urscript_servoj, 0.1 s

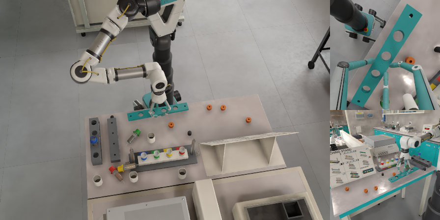R joints 53 60 -88 138 54 -84 92, 356 -197 48, 1 0 -100, 98 -21 1, 41, tips 0 -42 199, 14 13 197, -16 13 197. Torso joints 491. Base. Camera 1296 -630 1624, -50 25 -83, 44 90 1
servoj([0.9164, 1.0477, -1.5300, 2.4022, 0.9499, -1.4659, 1.5976])
rq_move(195)
set_thumb([0.000, -0.042, 0.199])
set_index([0.014, 0.013, 0.197])
set_middle([-0.016, 0.013, 0.197])
set_torso([0.491])
set_base([0.000, 0.000, 0.0000])

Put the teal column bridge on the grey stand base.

servoj([1.0505, 1.0668, -1.4553, 2.4025, 1.1490, -1.5322, 1.5544])
rq_move(217)
set_thumb([0.000, -0.006, 0.190])
set_index([0.008, -0.015, 0.189])
set_middle([-0.010, -0.009, 0.191])
